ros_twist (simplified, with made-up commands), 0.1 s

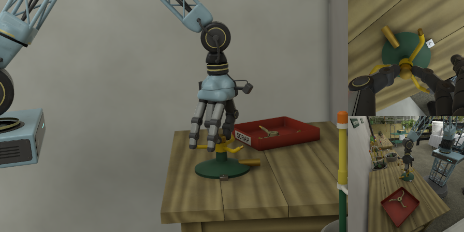R 680 -58 105, 1 1 -100, -77 -64 -1, 21, tips 0 -24 175, 30 98 175, 0 20 177, -30 98 175. Camera 309 -1335 466, 18 96 -22, 98 -20 -8

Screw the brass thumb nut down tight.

twist: {linear: {x: -0.001, y: -0.003, z: 0.001}, angular: {x: 0.00, y: -0.01, z: -0.82}}
gripper: {position: 0.004}
thumb: {thumb_x: 0.000, thumb_y: 0.000, thumb_z: 0.000}
index: {index_x: 0.000, index_y: 0.000, index_z: 0.000}
middle: {middle_x: 0.000, middle_y: 0.000, middle_z: 0.000}
ring: {ring_x: 0.000, ring_y: 0.000, ring_z: 0.000}
